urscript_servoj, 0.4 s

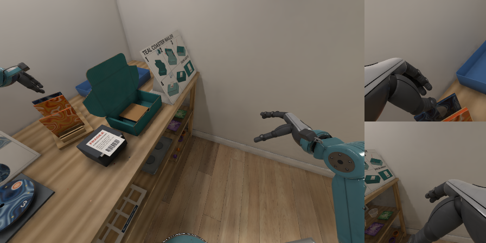R joints -4 22 31 144 39 -71 53, 446 -335 126, 53 50 -69, 78 -61 15, 96, tips 15 -12 123, 21 106 124, 4 106 125. L joints 101 47 -91 41 72 -38 46, 752 521 167, 36 -11 -93, -77 -59 -23, 16, tips 15 -31 124, 21 -63 125, 4 -62 125. Torso joints 229. Base. Camera 180 -11 482, 68 -10 -73, -14 -99 0
servoj([-0.0785, 0.3924, 0.5354, 2.5145, 0.6721, -1.2386, 0.9316]) # right
rq_move(0) # right
set_thumb([0.015, -0.012, 0.123]) # right
set_index([0.021, 0.106, 0.124]) # right
set_middle([0.004, 0.106, 0.125]) # right
servoj([1.7626, 0.8119, -1.5925, 0.7225, 1.2627, -0.6664, 0.8005]) # left
rq_move(211) # left
set_thumb([0.015, -0.031, 0.124]) # left
set_index([0.021, -0.063, 0.125]) # left
set_middle([0.004, -0.062, 0.125]) # left
set_torso([0.229])
set_base([0.000, 0.000, 0.0000])

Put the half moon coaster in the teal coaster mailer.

servoj([-0.0788, 0.3922, 0.5353, 2.5138, 0.6724, -1.2378, 0.9309]) # right
servoj([1.7471, 0.7876, -1.5805, 0.6644, 1.2846, -0.6349, 0.7531]) # left
set_index([0.021, -0.063, 0.126]) # left
set_middle([0.004, -0.063, 0.125]) # left
set_base([0.000, 0.000, 0.0001])
